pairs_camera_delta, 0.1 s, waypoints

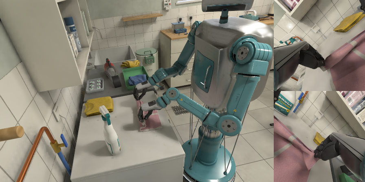R 5 50 1104, -27 84 48, -95 -16 -25, 0, tips 13 36 125, 21 45 124, 8 49 125. L 33 158 925, -27 84 47, 95 16 26, 0, tips 16 -37 125, 21 -50 126, 5 -49 126. Base. Camera 1555, -10 -84 -53

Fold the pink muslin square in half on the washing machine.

R: position x=+9 y=+3 z=+2 rotation rx=-0.2 ry=-0.6 rz=+0.9 thumb thumb_x=+6 thumb_y=+34 thumb_z=-16 index index_x=-3 index_y=-18 index_z=-10 middle middle_x=-3 middle_y=-10 middle_z=-6 | L: position x=+9 y=+3 z=+3 rotation rx=-0.2 ry=-0.6 rz=+1.0 thumb thumb_x=+3 thumb_y=-36 thumb_z=-18 index index_x=-2 index_y=+23 index_z=-12 middle middle_x=+0 middle_y=+13 middle_z=-8 | base forward=+0 left=+0 turn_left=+0.0
